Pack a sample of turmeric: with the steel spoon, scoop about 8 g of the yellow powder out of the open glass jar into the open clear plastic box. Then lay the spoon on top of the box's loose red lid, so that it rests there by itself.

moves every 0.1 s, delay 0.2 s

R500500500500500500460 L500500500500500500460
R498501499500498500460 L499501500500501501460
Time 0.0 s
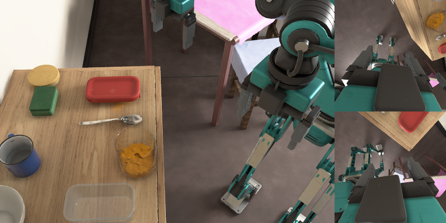C551 R504641421500600500427500568094e535582487 L546623333500600500426500568094e613580306

R496503498500496500460 L496502501500503503460
R492505496500491500460 L492503502500506505460
R488508494500486500460 L489505504499509508460
R486510492500484500466 L487506505499511510500
R485510491500483500500 L486506505500512511500
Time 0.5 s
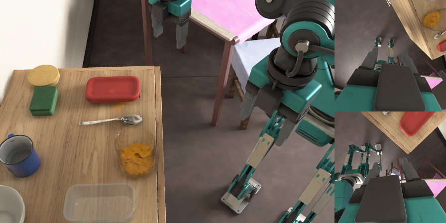C551 R501643419500600500420500560061e533584486 L543624334494600500431496572063e613581305

R484510491500482500500 L485507505500512511500
R483511492500481500500 L484507505499512511500
R483511492500481501500 L484506506499512512500
R484510491500482501500 L485506506500513512500
R485510491500482500500 L486506505500513511500
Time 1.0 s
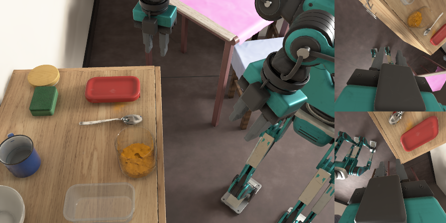C551 R493649415500600500404500529032e523591482 L535628337473596502452485586036e614584302

R484510491500482500500 L485507506500512511500e502508494
R483510492499482500500 L485507507499512512500
R484510492499482500500 L486506506499513512500
R484511491500482500500 L485505506500513512500
R484511491500482501500 L485506506500512511500
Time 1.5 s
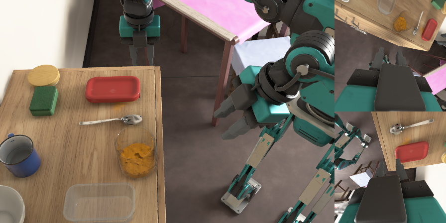C551 R484654410500600500400500494032e515595477 L527631340454588510479478595036e615590298

R484510491500482501500 L486506506499511511500
R484510492500482500500 L488505506499511510500
R484510491499481500500 L491504504500509508500
R484510491499481500500 L493502503500506506500
R484510492500482501500 L496501502500504503500
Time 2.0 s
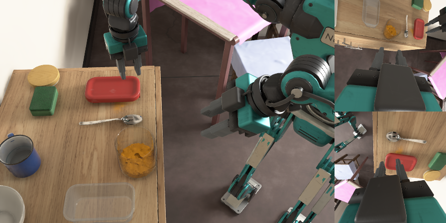C551 R475660405500600500408500460032e511593469 L519634344441578521505477597036e614598294

R484510492500482501500 L498500501500501501500
R484511492500482500500 L500500500
R483510491500482500500
R484510491500482500500
R484510491499481500500
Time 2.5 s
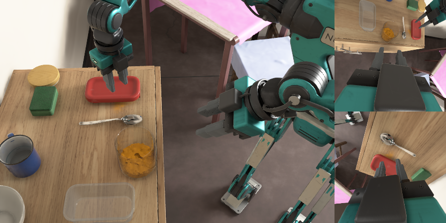C551 R466666400500600500428500430032e506593460 L518635344438575524510478597036e614601293

R484511492499481501500
R484511492500482501500
R484511492500482500500
R486512493500482500500
R488515494500482500500
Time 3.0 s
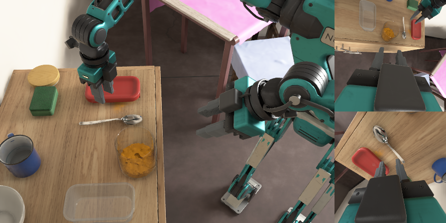C551 R457672395500600500457500410032e502595451 L518635344438575524510478597036e614601293

R490517495500481500500
R492518496500482501500
R494518497499483501500e497505490
R495514497499486500500e498503490
R496510498500491500500e498503492
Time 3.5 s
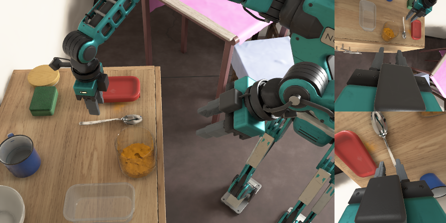C551 R451681392500600500491500400032e499600443 L518635344438575524510478597036e614601293

R498505498500495500500e499501495
hold
R500500500
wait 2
R500503500
R500507500
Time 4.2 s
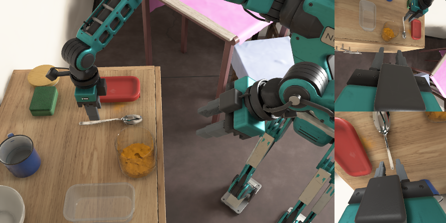C551 R449685392500600500504500400032e498602439 L518635344438575524510478597036e614601293

R499513500
R499519500
R499520500500500501500
R500517500e499502491
R500512500e500497488
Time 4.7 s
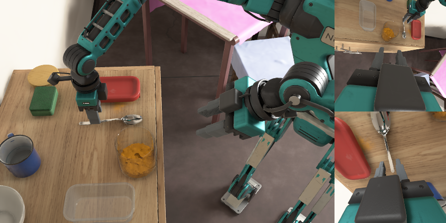C551 R449691392500600500503500400032e497604438 L518635344438575524510478597036e614601293

R499506500e500497491
hold
R500501501
R500501500500500500469
hold
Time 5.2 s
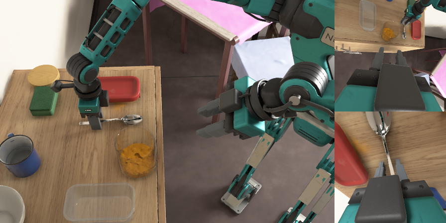C551 R449696392499600500503500400032e497604434 L518635344438575524510478597036e614601293

hold
hold
hold
hold
hold
